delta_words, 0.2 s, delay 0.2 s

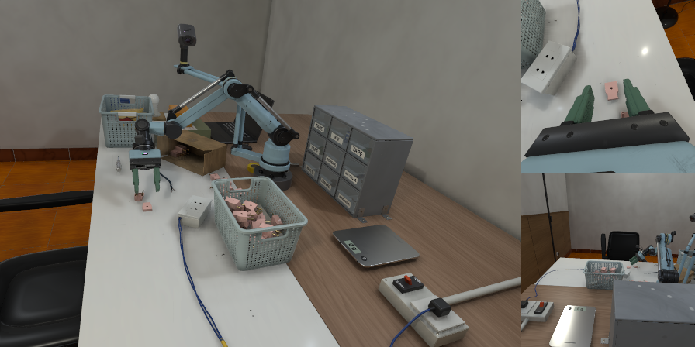R -296 534 936, 27 69 -67, -93 0 -37, 52. Camera 598, 5 42 90, 99 -13 0

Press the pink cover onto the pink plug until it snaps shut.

R down 7 near 3 tipaway 0
